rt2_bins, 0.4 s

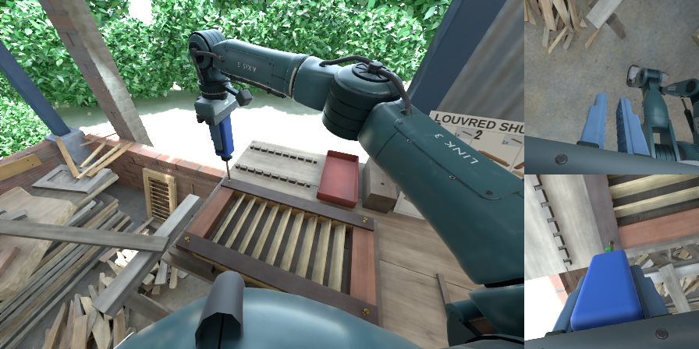R 563 25 204, 0 0 -100, -86 51 1, 42. L 257 385 205, 0 -1 -100, 0 -100 1, 13. Base. Head -9 43. Camera 109 -13 489, 72 -11 -68, -15 -99 0

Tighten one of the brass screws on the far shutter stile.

0 128 128 126 128 128 128 181 128 128 128 128 128 128 225 128 128 128 128 128
